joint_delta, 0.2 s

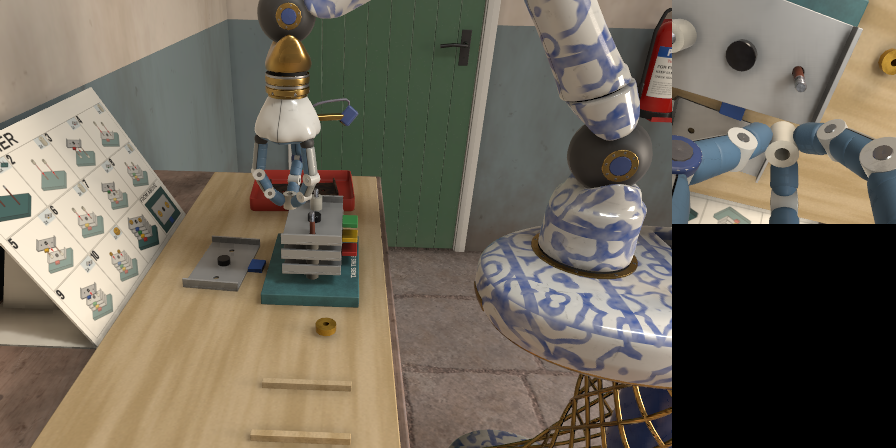R joints 6 24 15 93 -7 64 -68, 532 45 173, 1 0 -100, 19 98 0, 14, tips 0 -17 146, 13 7 146, -11 7 147. Torso joints 526. Base. Camera 440 758 487, 3 -89 -45, -100 -4 2

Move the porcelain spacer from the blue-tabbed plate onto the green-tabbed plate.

R500466499543512497525486t500509496i490494494m510493494 B500500500
